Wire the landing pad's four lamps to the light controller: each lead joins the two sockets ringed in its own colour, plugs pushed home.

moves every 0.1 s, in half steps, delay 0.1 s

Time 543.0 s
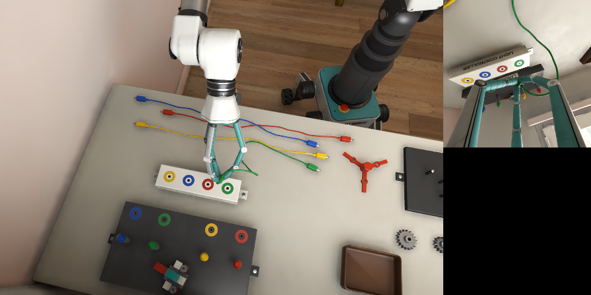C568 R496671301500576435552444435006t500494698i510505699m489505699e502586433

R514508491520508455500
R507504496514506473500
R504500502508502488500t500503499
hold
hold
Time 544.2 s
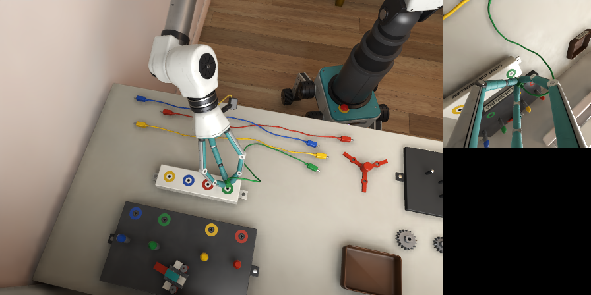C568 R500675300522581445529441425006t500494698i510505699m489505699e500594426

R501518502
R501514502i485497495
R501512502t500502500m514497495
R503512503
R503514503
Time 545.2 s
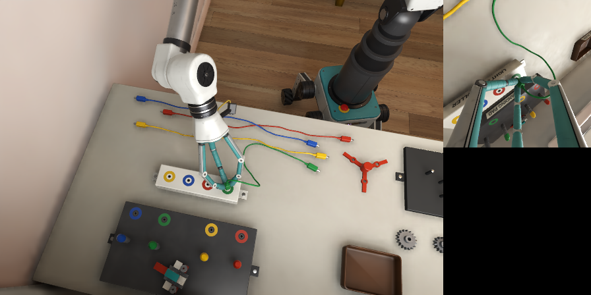C568 R500681300522581445529441425007t500495698i510507699m489507699e499595424

Rt500506498i488492496m512492496
hold
R503504500t500502499i494496498m506497498
R503498500t500499500i500501500m500501500
R504490499499492506500t500498500i501501500m499501500
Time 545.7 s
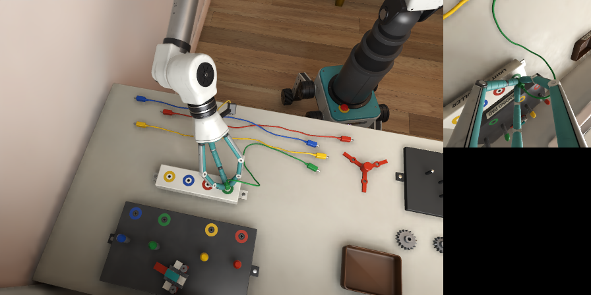C568 R500681300522581445529441425007t500496698i511507699m489506699e499595424

R506478498496478514500t500497501i501501500m499501500
R508468494492456528500t500497501i501501500m499501500
R506460492489430543500t500496500i502502500m498502500
R508464491486410556500t500489500i506504500m494504500
R507474489486400561500t500488500i505502500
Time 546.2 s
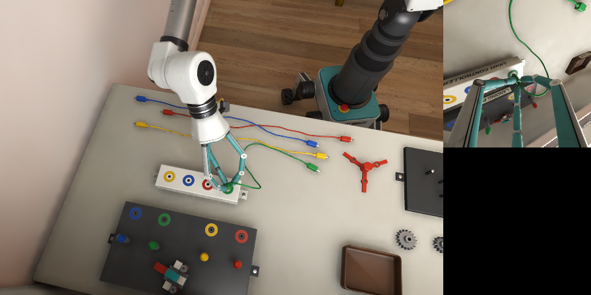C568 R500676299523582448559446441015t500490698i514509699m486508699e499595423

R508484491486404558500t500492501i503501500m498501500e498522473
R505490493487416550500
R505494496491440536500
R503496500495466522500
R503496500498486510500
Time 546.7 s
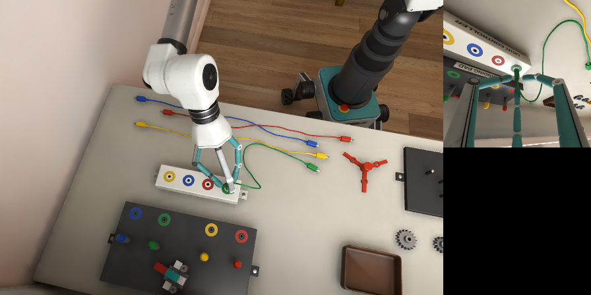C568 R501674297522586455596473494028t500480699i518511699m483510699e499598419

hold
hold
hold
R504500505t500504500i497498500m503498500
R505502503
Rt500504500i497498500m503498500
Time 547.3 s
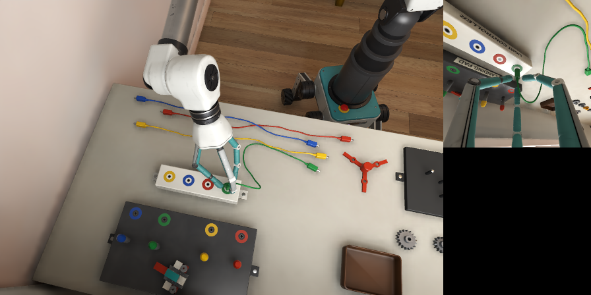C568 R501675297521587455597475498024t500482699i516510699m484509699e499599418

Rt500504500i497498500m503498500
Rt500504500i497498500m503498500
Rt500504500i497498500m503498500
R503498503t500504500i497498500m503498500
Rt500504500i497498500m503498500
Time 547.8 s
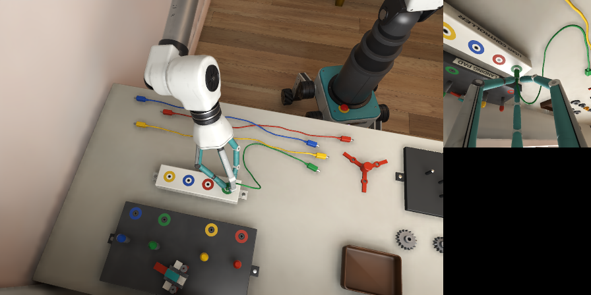C568 R501675297521587455597475497012t500489699i511507699m489506699e499599418

R501500504t500504500i497498500m503498500
R501502504t500504500i497498500m503498500
R500506503t500505500i501500500m503498500
R500510503t500505500m503498501
R498516501t500505500m504498500
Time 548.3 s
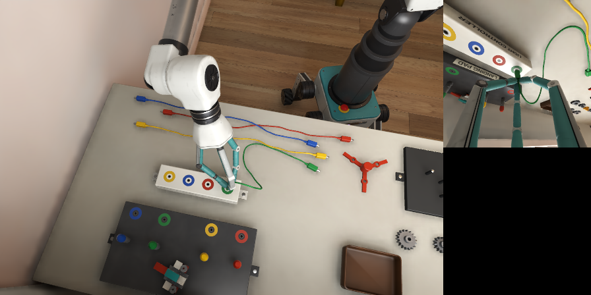C568 R501675297521587455597475497005t500494700i510508700m493504699e499598419

R498520501t500505500m505497500
R498526501t500505500i501496500m506496499
R498530501t500499500i502495500m506495499
R497530503t500502499i499492499m506494497
R497530503t500507497i494488497m512490494
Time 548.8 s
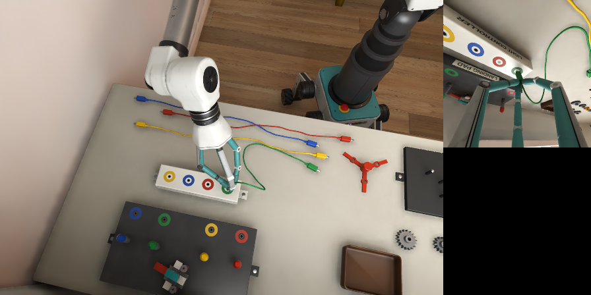C568 R501677297522586454597475498004t500499699i509514699m494506701e499599418

Rt500507498
hold
hold
R497528500
R493530498
R492532496
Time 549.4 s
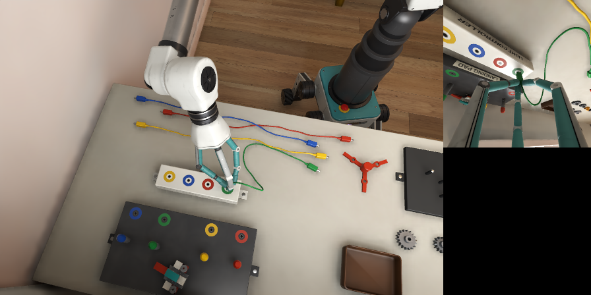C568 R500677297522586453597474498004t500500698i507516698m494506701e499599418

R493534498
hold
Rt500508497i496484498m514490493
Rt500506498i498485499m512492495
Rt500507498i497485499m513491494
Rt500508498i496484498m514490494
Rt500509497i494483498m516489493
R506520501t500510496i493482497m517489492
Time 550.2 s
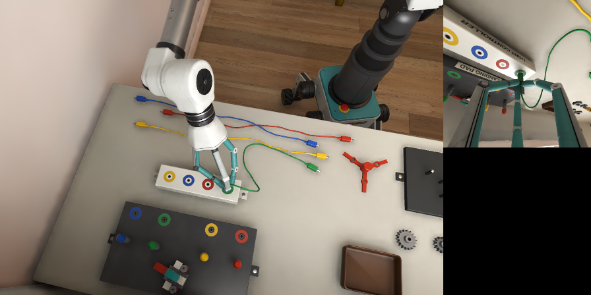C568 R498678297522586454597474498004t500500698i505516697m494505701e499599417

R513508503t500511496i492482496m519488491
R518498503t500512496i490481495m520487491
R518494503t500513495i489481494m521487490
R518492503t500515494i488481493m522487489
hold
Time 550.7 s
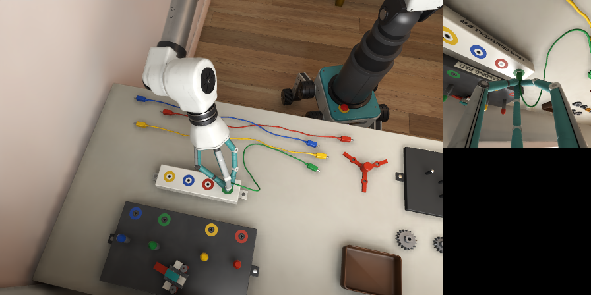C568 R499677298521587454597475497002t500498699i505513698m494502700e499599418

R513494503
hold
hold
R510494502t500514495i489488494m518491491
R510492502t500498498i501495498m503500496
R510490502t500480500i515503501m486510499
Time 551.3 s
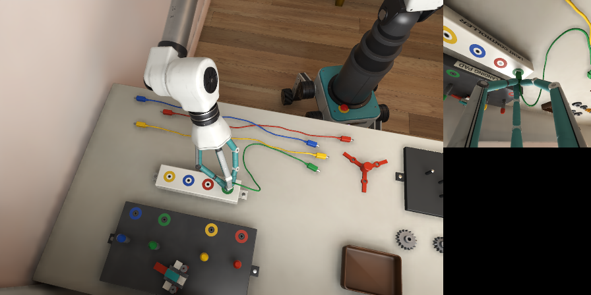C568 R500677298520587455597476497002t500496699i505512698m494502700e499598419

R507488505t500475501i520506502m480514500
R502480509499502496500t500479501i518506502m480513501
R498470510498506491500m491506500
R493446516497512484500t500498500i503500500m498501500
R494426524498518476500
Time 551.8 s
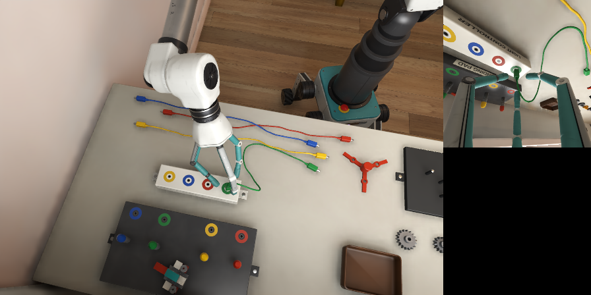C568 R501674298522586454596473496047t500470699i526515700m474515699e499598420

R522422542500524466500e503490547
R557434556503530456500e505488563
R593464568506534448500e509488573
R614496572512534443500e511490576
R626520570518534441500
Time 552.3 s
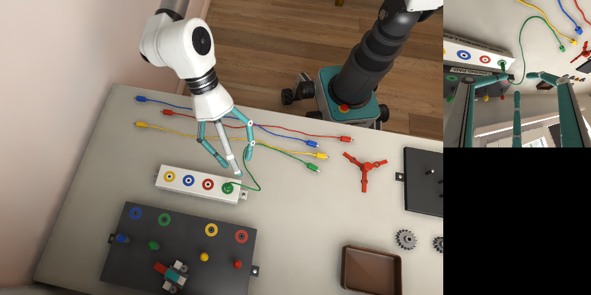C568 R508660307534579449584450479047t500470700i526515700m474515699e500594432

R629534567523532440500
R630542566530530442500
R626548564534528443500e505502522
R618554558539526447500e500506503
R607556551544526450500e495508488
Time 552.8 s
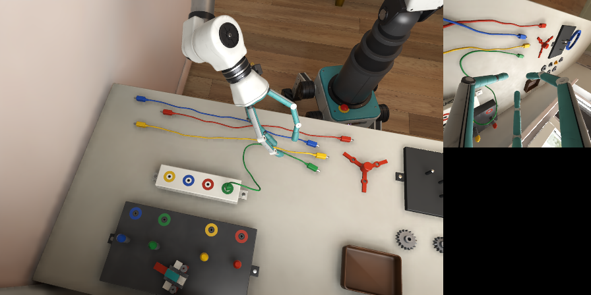C568 R537667321554569452548427451047t500470700i526515700m474515699e503592443

R591556544548524455500
R576556536551522458500
R557554525555522462500
R538548515556520467500
R522536508546516475500
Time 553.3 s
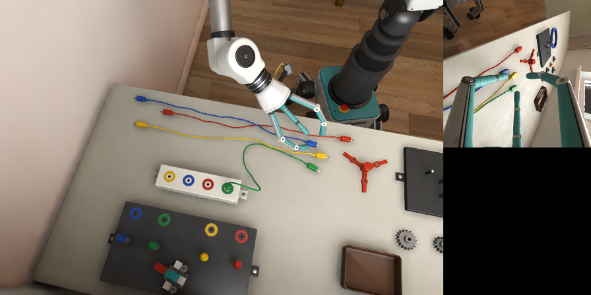C568 R557679330569562464512440421047t500470700i526515700m474515699e501592437

R512524505536512483500
R505512503
hold
hold
R501498502500500500500
